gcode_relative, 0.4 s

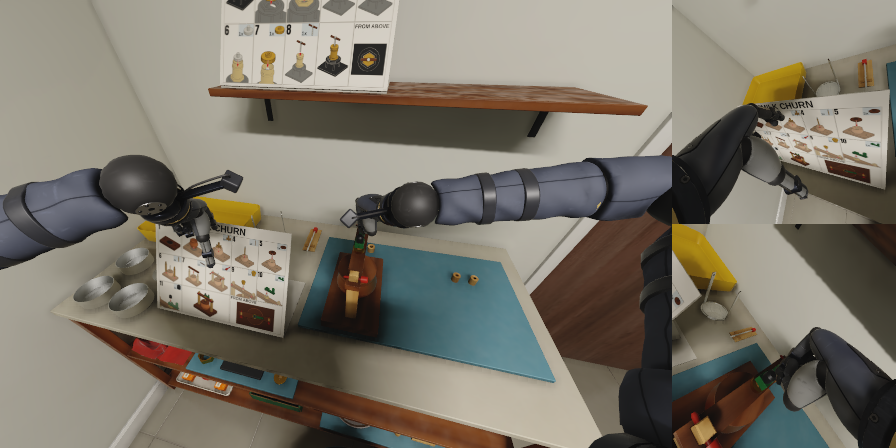R 550 -145 283, 23 3 -97, 96 15 23, 0, tips 23 45 82, 17 48 124, 6 43 74, -10 40 67, -22 39 60. L 521 200 316, 0 0 -100, -96 -26 0, 96, tips 15 13 123, 24 -106 124, 6 -106 125, -10 -40 66, -21 -39 59. Base. Camera 135 -13 649, 77 -12 -63, -15 -99 0

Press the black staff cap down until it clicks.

T1 G91 G1 X0.5 Y0.7 Z-11.5
T1 M100 (thumb) -0.9 -0.8 -1.2
T1 M100 (index) 0.4 -1.8 0.0
